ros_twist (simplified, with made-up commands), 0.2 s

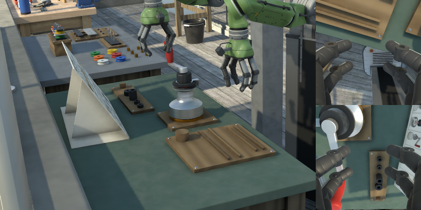R 607 -138 256, -1 0 -100, 94 -33 -1, 50, tips 19 -33 147, 18 33 147, -18 33 146, -18 -33 147. L 505 148 167, 0 0 -100, -6 -100 0, 46, tips 19 31 147, 18 -31 146, -18 -31 147, -18 32 147. Base. Camera 1636 1261 686, -55 -76 -34, -79 61 -7

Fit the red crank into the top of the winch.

right_twist: {linear: {x: 0.035, y: -0.007, z: 0.005}, angular: {x: 0.00, y: 0.00, z: 0.00}}
right_gripper: {position: 0.050}
right_thumb: {thumb_x: 0.000, thumb_y: 0.000, thumb_z: 0.000}
right_index: {index_x: 0.000, index_y: 0.000, index_z: 0.000}
right_middle: {middle_x: 0.000, middle_y: 0.000, middle_z: 0.000}
right_ring: {ring_x: 0.000, ring_y: 0.000, ring_z: 0.000}
left_twist: {linear: {x: 0.000, y: 0.000, z: 0.000}, angular: {x: 0.00, y: 0.00, z: 0.00}}
left_gripper: {position: 0.047}
left_thumb: {thumb_x: 0.000, thumb_y: 0.000, thumb_z: 0.000}
left_index: {index_x: 0.000, index_y: 0.000, index_z: 0.000}
left_middle: {middle_x: 0.000, middle_y: 0.000, middle_z: 0.000}
left_ring: {ring_x: 0.000, ring_y: 0.000, ring_z: 0.000}
cmd_vel: {linear: {x: 0.000, y: 0.000}, angular: {z: 0.00}}
